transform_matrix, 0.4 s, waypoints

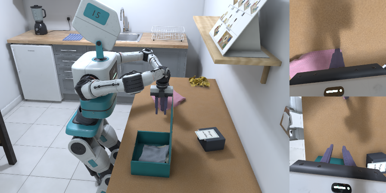R 440 -92 934, 0 -1 -100, 100 0 0, 39. L 449 146 814, 0 1 -100, -76 -65 0, 0. Base. Camera 457 -1297 1673, -8 88 -47, 100 10 0
right matrix: -0.002 1.000 0.000 0.440 1.000 0.002 -0.005 -0.092 -0.005 0.000 -1.000 0.934; gripper: 0.039
left matrix: 0.648 -0.762 -0.003 0.449 -0.762 -0.648 0.006 0.146 -0.007 -0.002 -1.000 0.814; gripper: 0.000
base: 0.000 0.000 0.000

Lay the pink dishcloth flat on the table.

right matrix: -0.003 1.000 -0.001 0.440 1.000 0.003 -0.006 -0.092 -0.006 -0.001 -1.000 0.933
left matrix: 0.641 -0.767 0.001 0.452 -0.767 -0.641 0.002 0.094 -0.001 -0.001 -1.000 0.813
